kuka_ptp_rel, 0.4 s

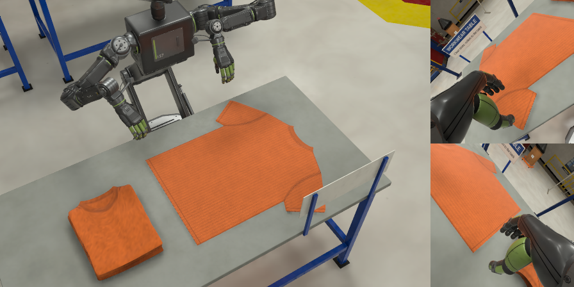R joints 48 65 -18 111 78 -90 10, 457 -334 210, 0 1 -100, 93 37 0, 66, tips 15 6 125, 21 87 126, 4 88 125, -12 87 122, -27 88 109. L joints 113 50 -86 138 -101 88 -96, 366 132 227, 0 0 -100, -100 9 0, 59, tips 16 -12 125, 21 -85 126, 4 -87 125, -12 -86 121, -27 -85 110. Torso joints 354. Base. Camera 1794 -709 1721, -56 31 -77, 50 86 -1

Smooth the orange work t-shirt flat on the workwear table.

R: PTP_REL {A1 -3.93, A2 -3.87, A3 -2.84, A4 -3.01, A5 -1.40, A6 5.41, A7 -9.13}
R: GRIP(54.2)
R: SET_thumb({thumb_x 0.0, thumb_y 3.7, thumb_z 0.3})
R: SET_index({index_x 0.0, index_y -4.9, index_z 0.4})
R: SET_middle({middle_x 0.1, middle_y -6.3, middle_z 0.8})
R: SET_ring({ring_x 0.0, ring_y -5.4, ring_z 0.0})
R: SET_little({little_x 0.1, little_y -6.0, little_z 0.0})
L: PTP_REL {A1 -8.13, A2 11.26, A3 -4.54, A4 4.90, A5 -10.80, A6 -6.49, A7 -6.42}
L: GRIP(48.0)
L: SET_thumb({thumb_x -0.2, thumb_y -6.4, thumb_z -0.2})
L: SET_index({index_x 0.0, index_y 4.2, index_z -0.1})
L: SET_middle({middle_x 0.0, middle_y 2.0, middle_z 0.0})
L: SET_ring({ring_x 0.0, ring_y 4.7, ring_z 0.0})
L: SET_little({little_x -0.3, little_y 4.8, little_z -0.1})
